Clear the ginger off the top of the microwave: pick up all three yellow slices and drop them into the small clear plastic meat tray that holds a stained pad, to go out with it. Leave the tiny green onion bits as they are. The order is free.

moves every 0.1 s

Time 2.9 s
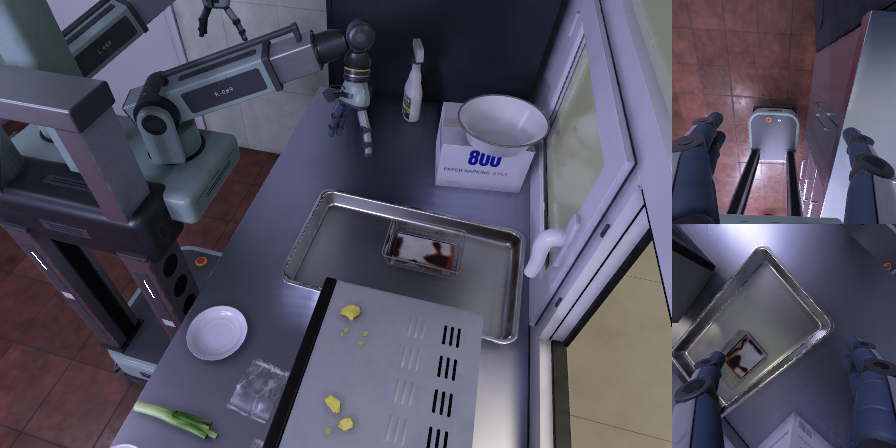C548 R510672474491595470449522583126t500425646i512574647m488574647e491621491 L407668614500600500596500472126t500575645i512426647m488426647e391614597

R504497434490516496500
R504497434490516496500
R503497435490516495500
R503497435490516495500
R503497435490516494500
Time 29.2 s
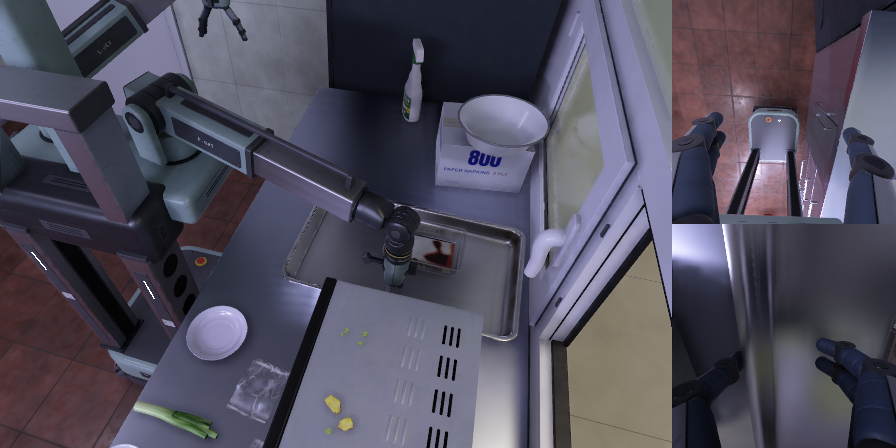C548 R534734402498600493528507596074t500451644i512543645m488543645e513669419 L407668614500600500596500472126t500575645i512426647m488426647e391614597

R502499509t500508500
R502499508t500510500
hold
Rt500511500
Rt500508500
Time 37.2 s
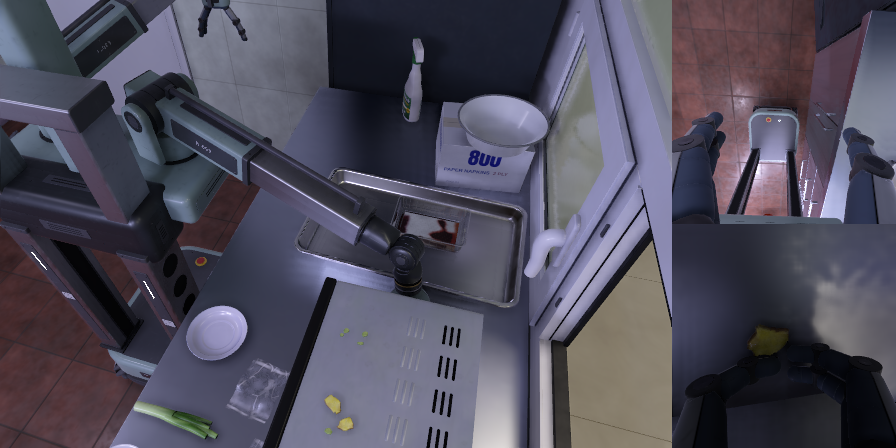C548 R543742380510595472597484481005t500488629i512511630m488511630e517679410 L407668614500600500596500472126t500575645i512426647m488426647e391614597

hold
Rt500500501
Ri500501501
hold
R499498502
R498498506
R496498511
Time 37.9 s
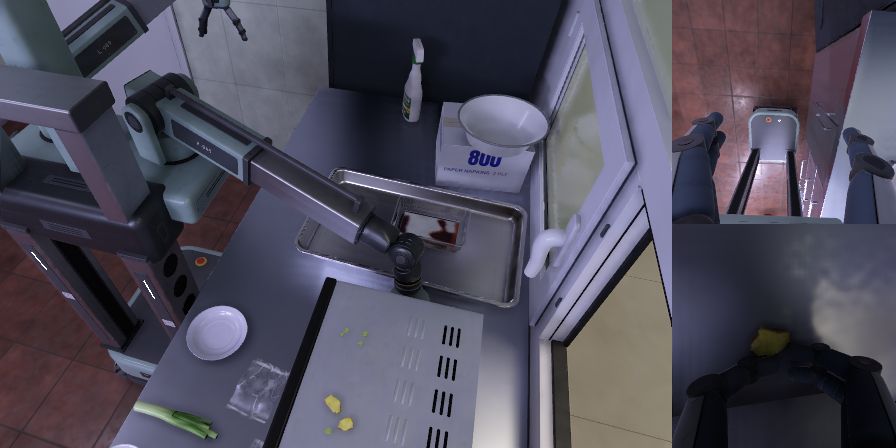C548 R543742381510595472597484481006t500488630i512511631m488511630e516679411 L407668614500600500596500472126t500575645i512426647m488426647e391614597

R494499516
R493499519
R493499520
R494499519i500499499
R495498516
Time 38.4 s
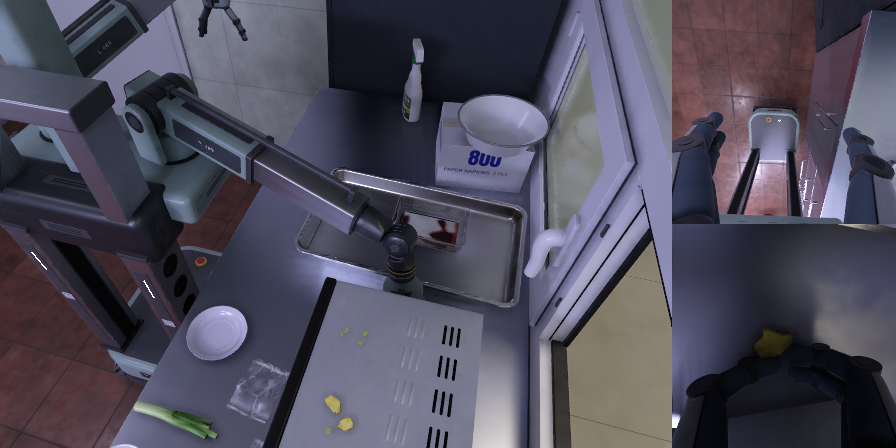C548 R541742388510595472597484481006t500488630i512511631m488511630e513679418 L407668614500600500596500472126t500575645i512426647m488426647e391614597

R496498511
R498498505
R499495501
R500490500
R500487500
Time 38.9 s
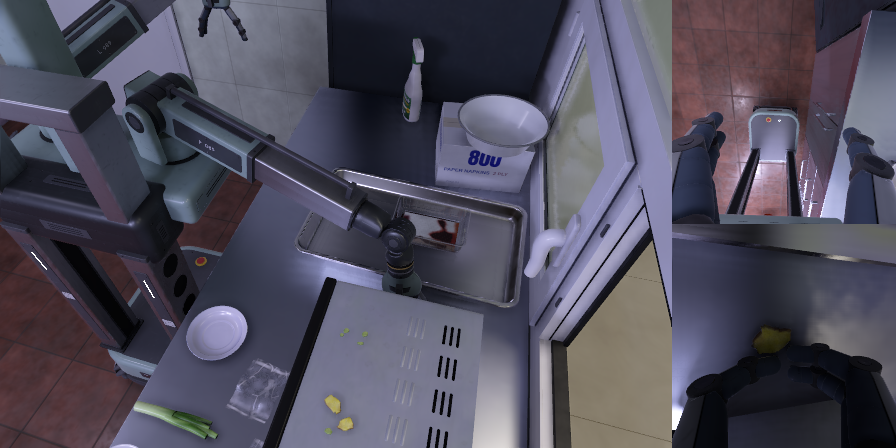C548 R540740390510595472597484481005t500488630i512511630m488511630e512678420 L407668614500600500596500472126t500575645i512426647m488426647e391614597

hold
R499495501
hold
hold
R499495500502504500500t500489499i500511500m500511500
R499492501505509499500t500484500i500516500m500516500
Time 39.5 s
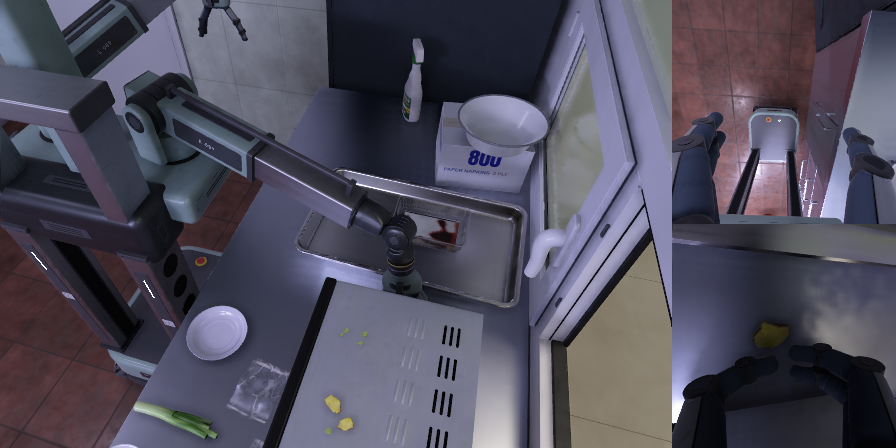C548 R540738391509596473596485478016t500483629i512516630m488516631e513676420 L407668614500600500596500472126t500575645i512426647m488426647e391614597

R499490502508513499500
R499490503509516499500
R499490504510517499500
R499492506510518500500
R499493507510518500500
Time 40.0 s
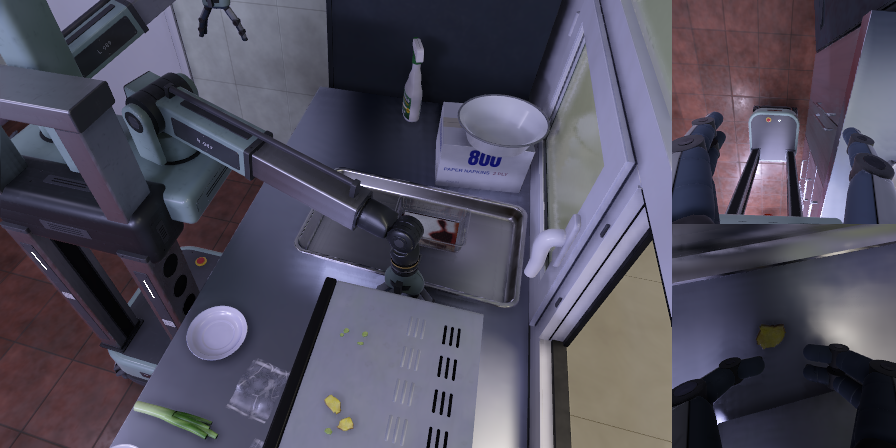C548 R540735392505599485588488453037t500472630i512526630m488526631e515671415 L407668614500600500596500472126t500575645i512426647m488426647e391614597

R499495508509518501500
R498496508509518501500
R498497508509517502500
R498497508508515502500
R498498508507512502500
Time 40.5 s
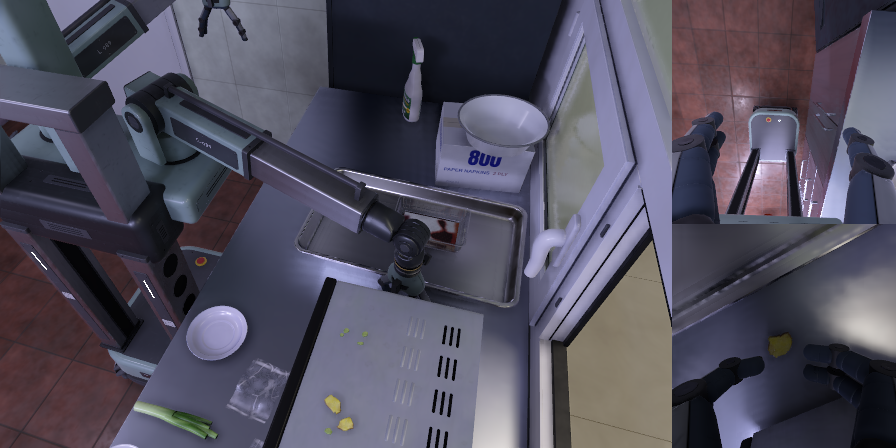C548 R539734396500600497573498431037t500472630i512527630m488527631e517670411 L407668614500600500596500472126t500575645i512426647m488426647e391614597

R498498506504508501500
hold
hold
hold
R499506500500501500500t500499500i500501500m500501500
R499514500500502500500
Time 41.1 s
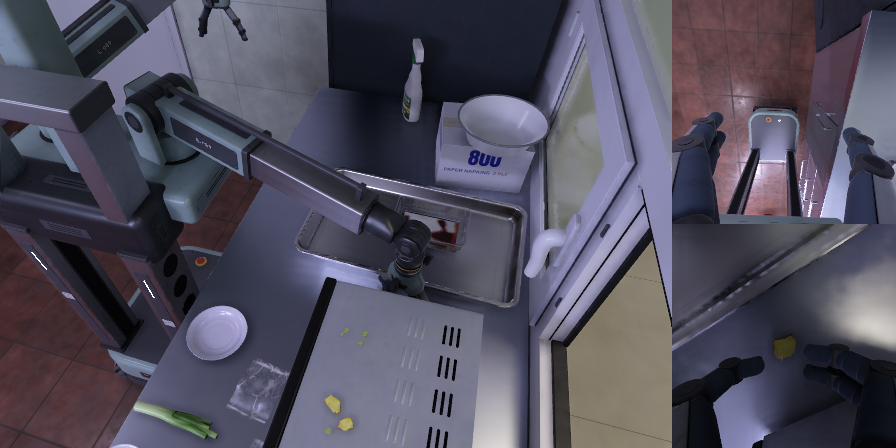C548 R539735397500600500569500428038t500472630i512527630m488527631e518670410 L407668614500600500596500472126t500575645i512426647m488426647e391614597

R499518500
R500517500500502500500
R500514500
R499510500
R499505501500501499500
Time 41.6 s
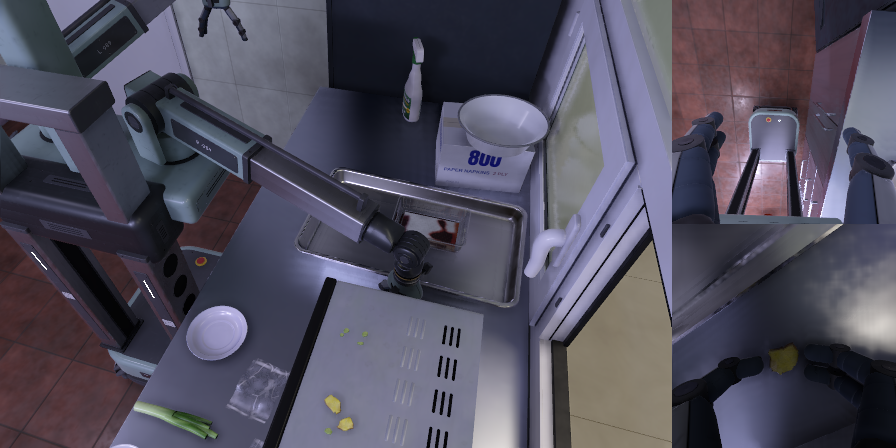C548 R539742397499600500567501426039t500471630i512527630m488527631e518677410 L407668614500600500596500472126t500575645i512426647m488426647e391614597

hold
hold
hold
Rt500506500i500495500m500495500
hold
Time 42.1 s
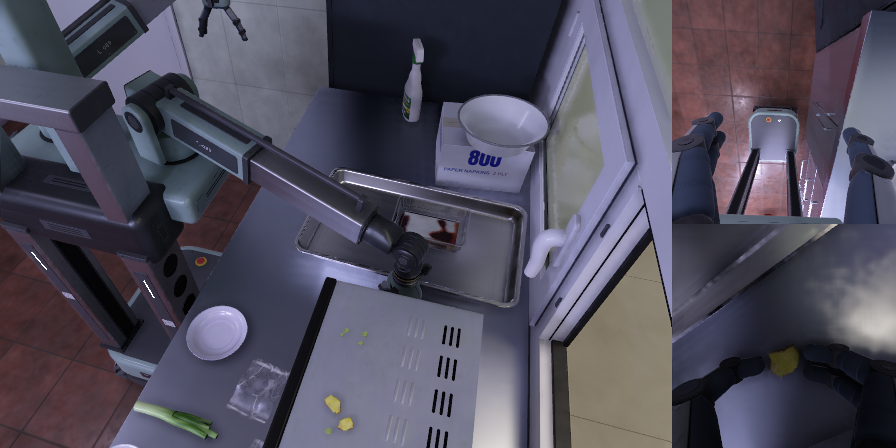C548 R539743397500600500567500425034t500474630i512525630m488525631e518677410 L407668614500600500596500472126t500575645i512426647m488426647e391614597

Rm500495500
Ri500495500m500495500
Rt500502500i500495500m500495500
Rm500495500
Rt500503499i500495500m500495500
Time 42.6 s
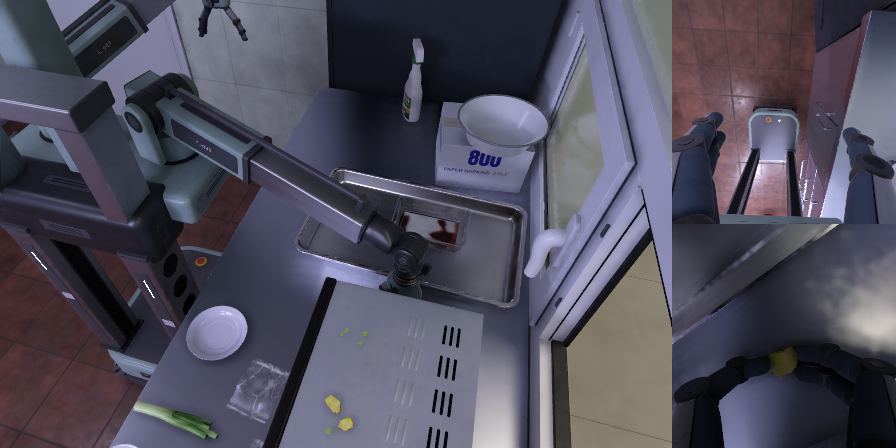C548 R539743397500600500567500425024t500478630i512519630m488518630e518677410 L407668614500600500596500472126t500575645i512426647m488426647e391614597

Rt500499499i500501500m500495500
R499499500t500498500i500501500m500495500
Rm500495500
Rt500502500i500499500m500500499
R500500501t500504499i500498500m500500499
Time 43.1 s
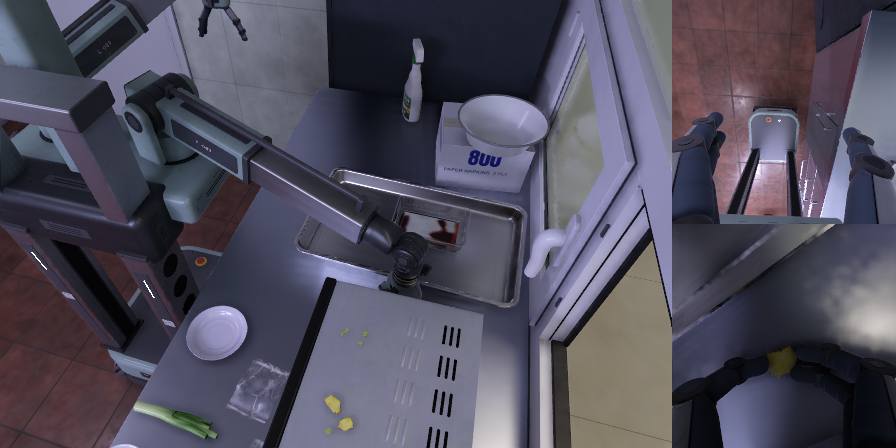C548 R539743397500600500567500425022t500477630i512519631m488514630e518677410 L407668614500600500596500472126t500575645i512426647m488426647e391614597

hold
R500499501t500503499i500498499m500498499
hold
hold
hold
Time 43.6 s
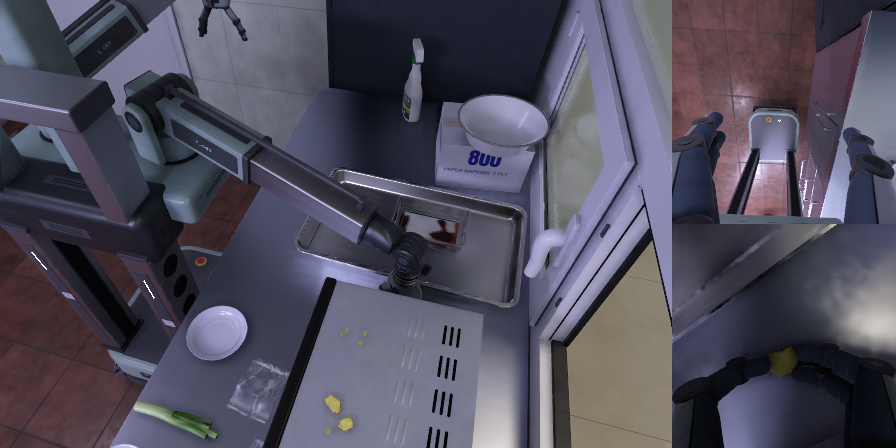C548 R539743397500600500567500425021t500478629i512519630m488515630e518677410 L407668614500600500596500472126t500575645i512426647m488426647e391614597

hold
R499495501
R499491501
R499485500
R499480500
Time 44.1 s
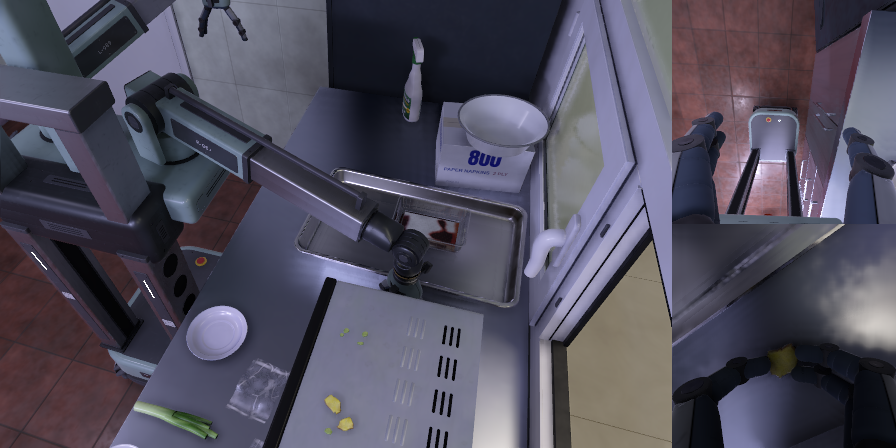C548 R539740397500600500567500425021t500478629i512519630m488514630e518675410 L407668614500600500596500472126t500575645i512426647m488426647e391614597

R499478500
R499479501
R500485501
hold
hold
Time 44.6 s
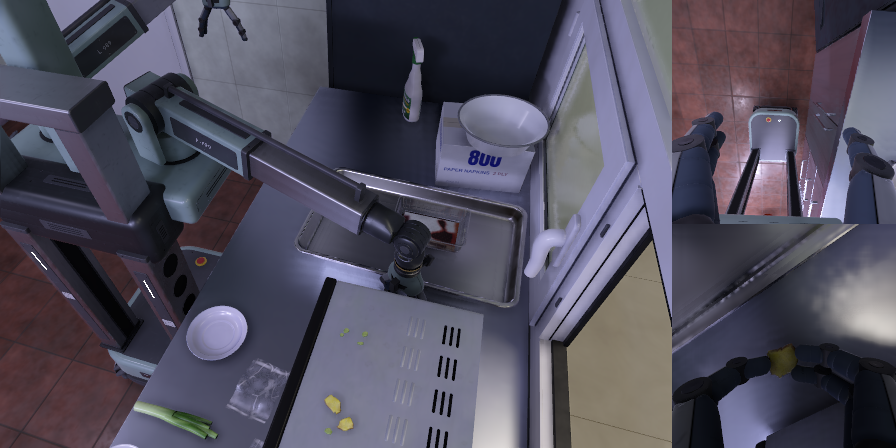C548 R539734397500600500567500425021t500478629i512519630m488514630e517669410 L407668614500600500596500472126t500575645i512426647m488426647e391614597

hold
R500489503500499500500
R501480506500497500500
R503471512500493500500
R505467517500488500500
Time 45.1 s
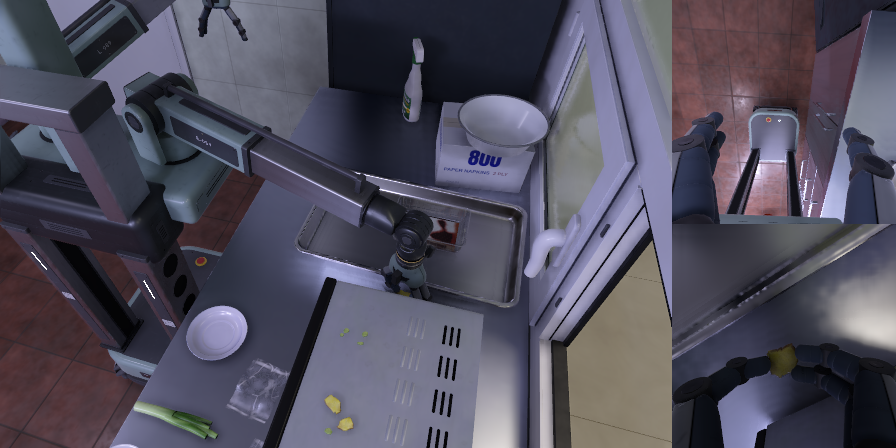C548 R540727399500600500570500429021t500478629i512519630m488514630e518665412 L407668614500600500596500472126t500575645i512426647m488426647e391614597

R508466525500483500500
R510467531500480500500
R512470536500479500500
R513473539500478500500
R515479541500478500500
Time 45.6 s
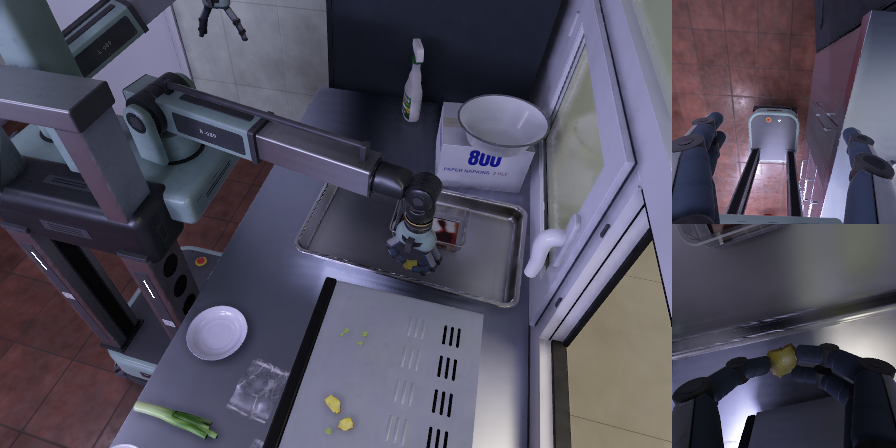C548 R545714414500600500589500454021t500478629i512519630m488514630e522653423 L407668614500600500596500472126t500575645i512426647m488426647e391614597

R516483543500478500500
R516488545500478500500
R515492545500478500500
R516496546500479500500
R516500546500479500500
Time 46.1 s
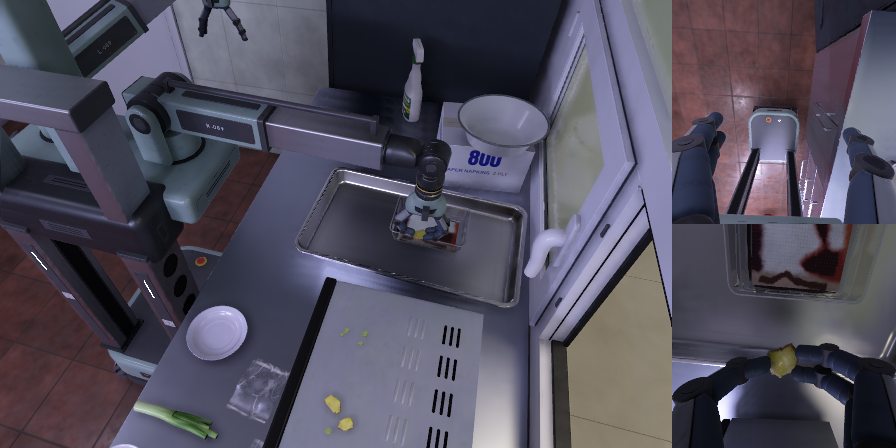C548 R552711433500600500599500486021t500478629i512519630m488514630e528650440 L407668614500600500596500472126t500575645i512426647m488426647e391614597

R516505545500478500500
R515510544500478500500
R514515542501478500500
R514521540501479500500
R512526536500479499500
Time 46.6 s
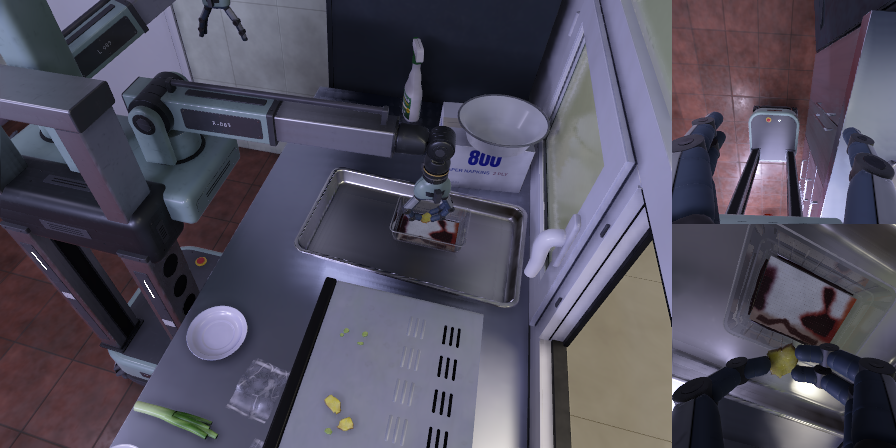C548 R559717452499600500598501519021t500478629i512519630m488514630e534654456 L407668614500600500596500472126t500575645i512426647m488426647e391614597

R510529531500480499500
R507530524500483500500
R505529518500487500500
R503524512500492500500
R501517508
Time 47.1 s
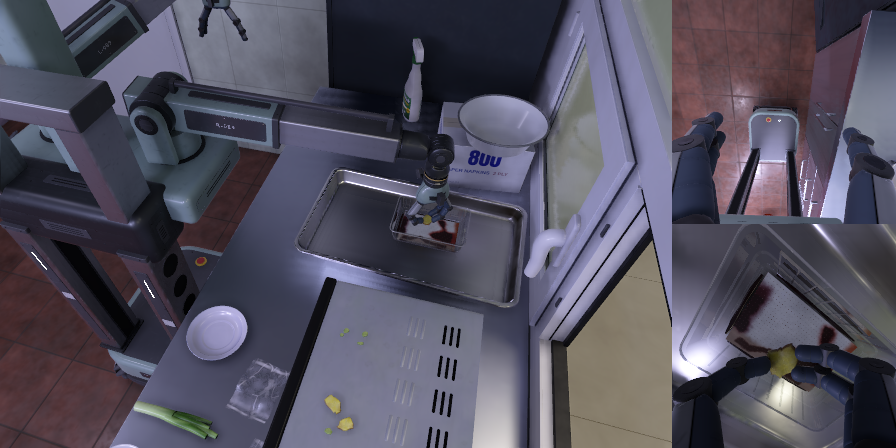C548 R562729460500600500592500539021t500478629i512519630m488514630e537665465 L407668614500600500596500472126t500575645i512426647m488426647e391614597

R500509504
hold
hold
R499499500
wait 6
R499498500t500501499i500499500m500499500
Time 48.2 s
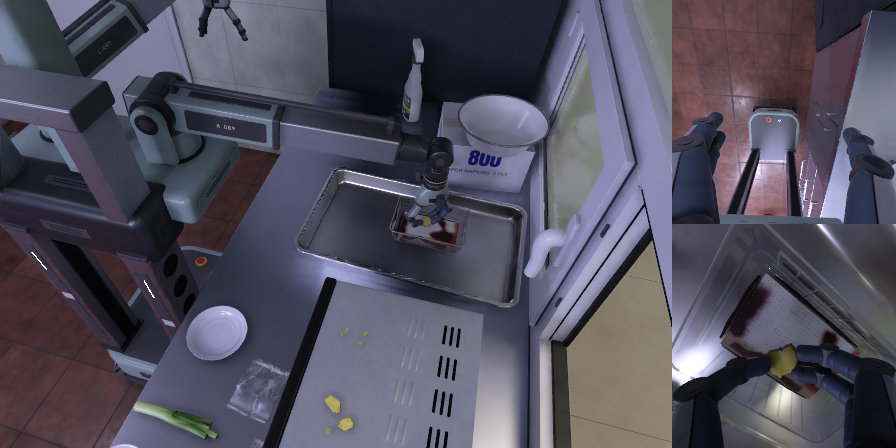C548 R562732461500600500592500540021t500478629i512519630m488514630e537668465 L407668614500600500596500472126t500575645i512426647m488426647e391614597

Rt500499500i500499500m500499500
Rt500498500i500502500m500502500
Rt500496500i500505500m500505500
Rt500490500i500511500m500514500
Rt500491501i500511500m500515500
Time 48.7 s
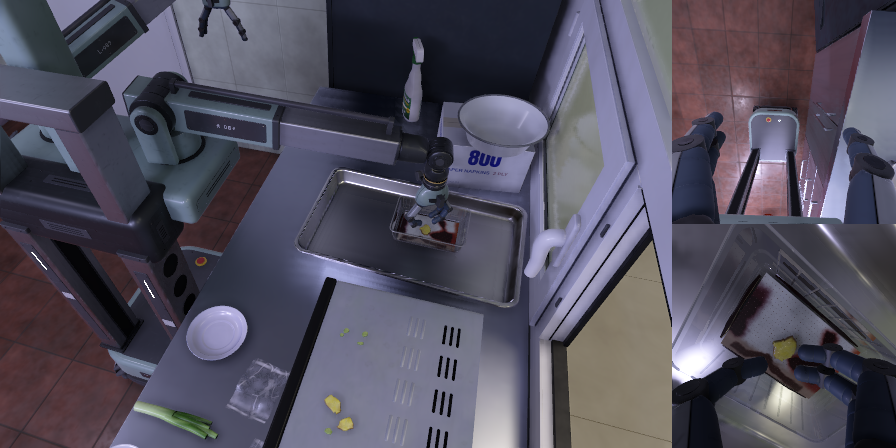C548 R562732461500600500592500540031t500474629i512523630m488520630e537668465 L407668614500600500596500472126t500575645i512426647m488426647e391614597

hold
hold
hold
Rt500500499
R500494500
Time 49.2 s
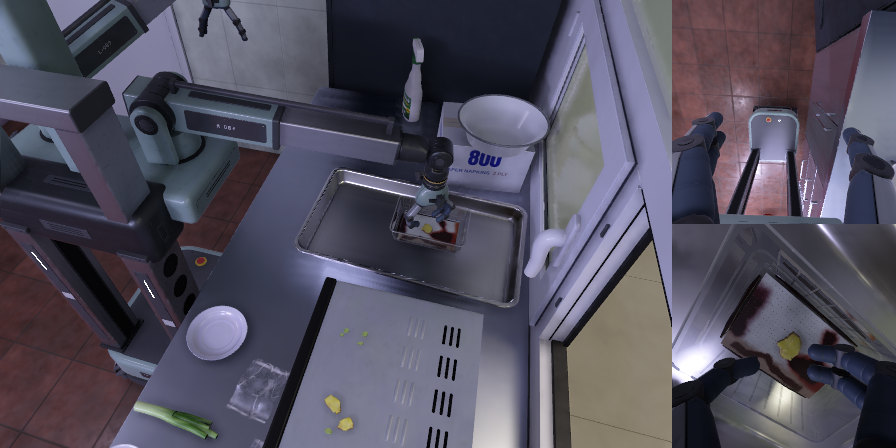C548 R562732461500600500592500540046t500467630i512531630m488531630e537668465 L407668614500600500596500472126t500575645i512426647m488426647e391614597

R499486501
R498475502500498500500
R497466504500496500500
R495462506500492500500
R493461509500486500500
